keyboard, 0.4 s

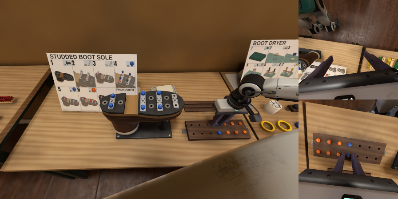R 330 548 282, 0 100 0, -100 0 -2, 26. L -453 217 88, 0 100 0, -95 0 -31, 128. Base. Head -18 52. Camera 1305, 0 79 62, 100 0 0

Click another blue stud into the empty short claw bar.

R> f1 x26
